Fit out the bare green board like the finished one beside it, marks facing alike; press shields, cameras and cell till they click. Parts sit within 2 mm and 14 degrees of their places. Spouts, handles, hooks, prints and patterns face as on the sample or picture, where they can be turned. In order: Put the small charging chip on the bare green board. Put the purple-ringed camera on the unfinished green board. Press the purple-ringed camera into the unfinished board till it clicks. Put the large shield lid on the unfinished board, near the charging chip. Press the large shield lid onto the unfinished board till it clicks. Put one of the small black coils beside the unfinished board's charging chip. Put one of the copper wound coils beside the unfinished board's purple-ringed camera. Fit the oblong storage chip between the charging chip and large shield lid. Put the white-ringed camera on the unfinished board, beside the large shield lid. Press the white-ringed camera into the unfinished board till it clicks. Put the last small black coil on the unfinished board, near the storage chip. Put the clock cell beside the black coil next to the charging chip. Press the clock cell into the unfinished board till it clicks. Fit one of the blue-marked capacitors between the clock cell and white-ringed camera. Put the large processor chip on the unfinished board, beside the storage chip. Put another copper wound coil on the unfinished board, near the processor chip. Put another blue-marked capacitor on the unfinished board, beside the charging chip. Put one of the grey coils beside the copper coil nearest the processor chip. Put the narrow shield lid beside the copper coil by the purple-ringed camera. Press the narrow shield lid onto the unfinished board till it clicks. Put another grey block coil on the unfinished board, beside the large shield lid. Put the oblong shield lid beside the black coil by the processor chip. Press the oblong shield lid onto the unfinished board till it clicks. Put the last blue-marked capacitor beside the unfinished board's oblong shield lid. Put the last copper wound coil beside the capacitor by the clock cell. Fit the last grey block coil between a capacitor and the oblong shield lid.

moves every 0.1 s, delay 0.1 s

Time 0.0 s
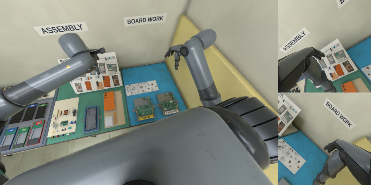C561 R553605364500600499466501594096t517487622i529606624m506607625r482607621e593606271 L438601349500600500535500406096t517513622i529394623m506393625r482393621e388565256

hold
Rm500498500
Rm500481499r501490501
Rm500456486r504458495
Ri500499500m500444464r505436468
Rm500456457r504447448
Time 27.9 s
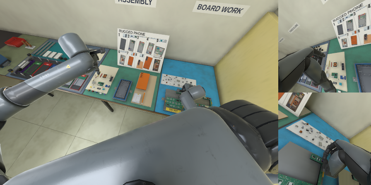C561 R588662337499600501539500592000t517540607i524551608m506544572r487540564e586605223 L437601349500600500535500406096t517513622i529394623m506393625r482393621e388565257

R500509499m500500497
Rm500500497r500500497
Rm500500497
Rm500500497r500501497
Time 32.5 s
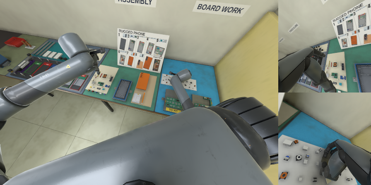C561 R587666369500600501560500580005t517530607i525560608m506544572r487541563e578615258 L437601349500600500535500406096t517513622i529394623m506393625r482393621e388565256

Rm500500497r500501498
R500499500499500501500i500498499
R500497500
R501493500
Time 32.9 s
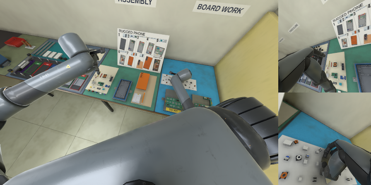C561 R587666369499600500560501580005t517530607i525560609m506544568r487541561e578615258 L437601349500600500535500406096t517513622i529394623m506393625r482393621e388565256

R501490500
R499487496500499500500
R497485490500498500500
R495486479500497500500
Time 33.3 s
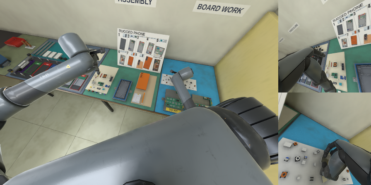C561 R587661368499600500559501581005t517530607i525560609m506544568r487541561e579615257 L437601349500600500535500406096t517513622i529394623m506393625r482393621e388565256

R492491466500496500500
R489495456500495500500e504494455
R487497451500494500500e504490450
R486498448500494500500t500503499i500497499e501486447
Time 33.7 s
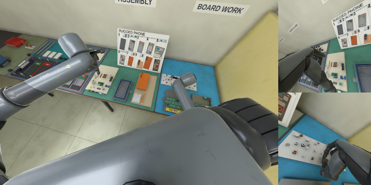C561 R583658352499600500553500585005t517530607i525560609m506544568r487541561e580614243 L437601349500600500535500406096t517513622i529394623m506393625r482393621e388565256

R487499447500494500500t500504499m500500499r500500499
R487500450500493500500i499496499
R488502455499494500500t501505498i500495498m500500498r500501498
R491503463499496500500m500500498r500501498
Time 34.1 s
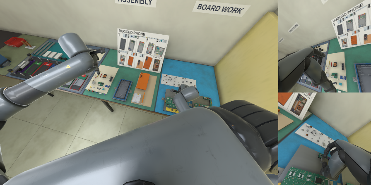C561 R577658330499600500545500589005t517531608i525560609m506544567r487542560e580606220 L437601349500600500535500406096t517513622i529394623m506393625r482393621e388565256

R493504475500497500500m500501498r500501498e503482477
R496503486500498501500e509487489
R499502495t500503499i500497498
Rm500499502r500499502
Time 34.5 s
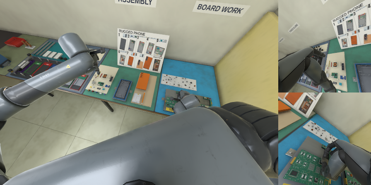C561 R574659320499600500541500591005t517531608i525560609m506545565r486543558e580598209 L437601349500600500535500406096t517513622i529394623m506393625r482393621e388565256

hold
Rm500499503
R500501500
R501504500
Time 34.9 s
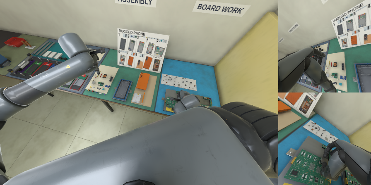C561 R574659320499600500541501591005t517531608i525560609m506544568r487542560e581598208 L437601349500600500535500406096t517513622i529394623m506393625r482393621e388565256

R501506500
R500506500500501499500
R500506500
R500505500
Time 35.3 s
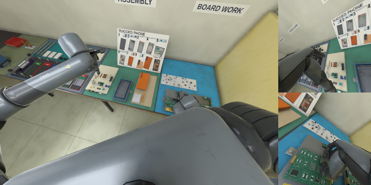C561 R574662320499600500542500591005t517531608i525560609m506544568r487542560e580599209 L437601349500600500535500406096t517513622i529394623m506393625r482393621e388565256

R500503500
R500502500
R500502500t500502499i500498499
Rt500500501i500499500
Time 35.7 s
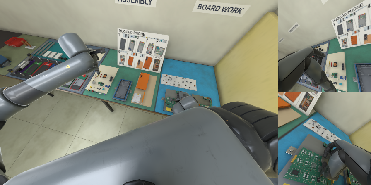C561 R574663320499600500542500591005t517531608i525560609m506544568r487542560e579599209 L437601349500600500535500406096t517513622i529394623m506393625r482393621e388565256

Rt500499500i500501500
Rt500498500i500502500
Rt500497500i500503500
hold
Ri500502500
